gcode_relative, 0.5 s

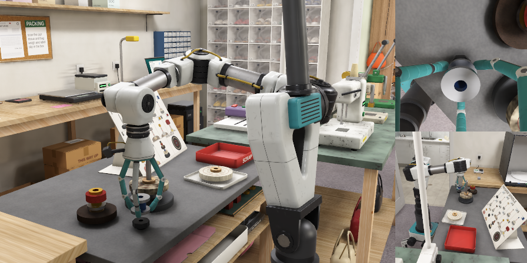R 367 185 54, 0 0 -100, 57 -82 0, 45, tips 0 -29 198, 25 14 199, -25 14 199. Base. Camera -404 931 519, 60 -77 -23, -79 -61 0

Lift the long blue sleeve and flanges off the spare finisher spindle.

G91 G1 X-0.4 Y0.3 Z-15.4 A0.0 B0.0 C0.0 S30.7
